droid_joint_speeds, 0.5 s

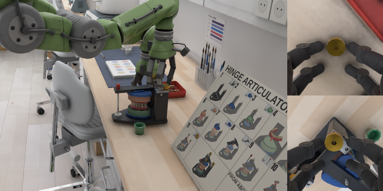R joints -27 2 61 44 129 136 -66, 503 18 996, 0 0 -100, -73 -68 0, 31, tips 18 -23 146, 18 24 146, -18 23 146, -18 -23 147. L joints 3 -4 51 43 145 109 -85, 521 219 866, 0 0 -100, 68 -73 0, 32, tips 19 24 147, 18 -24 147, -18 -23 147, -18 23 146. Torso joints 824. Base. Camera 150 -924 1396, 27 87 -41, 96 -28 4

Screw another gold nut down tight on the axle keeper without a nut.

[0.02, -0.14, 0.27, -0.23, 0.12, -0.18, -0.79, 0.75, 0.000, 0.000, 0.000, 0.000, 0.000, 0.000, 0.000, 0.000, 0.000, 0.000, 0.000, 0.000, 0.00, 0.04, -0.11, 0.08, 0.00, 0.01, -0.01, 0.74, 0.000, 0.000, 0.000, 0.000, 0.000, 0.000, 0.000, 0.000, 0.000, 0.000, 0.000, 0.000, 0.008, 0.000, 0.000, 0.000]
